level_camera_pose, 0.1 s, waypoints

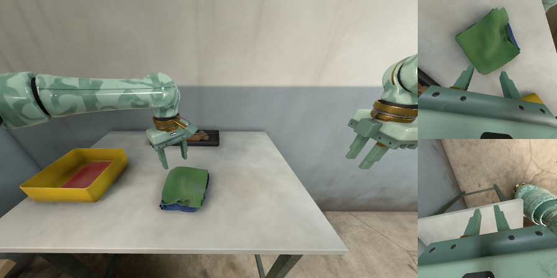R 400 241 288, 1 100 1, 0 1 -100, 29. L -108 290 344, 2 100 1, -76 2 -65, 58. Base. Head 0 32. Camera 1244, 0 52 85, 100 0 0
R600560322501600501500501400029 L473572336502600501424502435058 B500500500 E500500

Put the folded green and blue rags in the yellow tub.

L472574335504600502418504443061 E499500
